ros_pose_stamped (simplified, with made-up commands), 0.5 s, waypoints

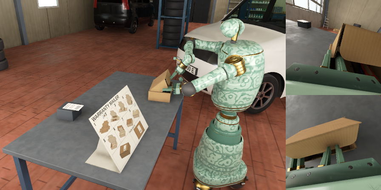R 483 -72 955, 59 -1 -81, -1 -100 0, 16. L 515 84 908, 99 3 -17, 4 -100 1, 16. Base. Camera 330 1617 1571, 20 -88 -43, -97 -24 4
right_pose: {position: {x: 0.4825, y: -0.0720, z: 0.9552}, orientation: {x: 0.951, y: -0.005, z: 0.310, w: 0.002}}
right_gripper: {position: 0.0161}
left_pose: {position: {x: 0.5145, y: 0.0837, z: 0.9081}, orientation: {x: -0.764, y: -0.017, z: -0.645, w: 0.007}}
left_gripper: {position: 0.0163}
base: {forward: 0.0000, left: 0.0000, turn_left: 0.000}

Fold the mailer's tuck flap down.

right_pose: {position: {x: 0.4829, y: -0.0721, z: 0.9546}, orientation: {x: 0.951, y: -0.005, z: 0.309, w: 0.002}}
left_pose: {position: {x: 0.4921, y: 0.0839, z: 0.9110}, orientation: {x: -0.763, y: -0.012, z: -0.646, w: 0.001}}
base: {forward: -0.0001, left: 0.0000, turn_left: 0.000}
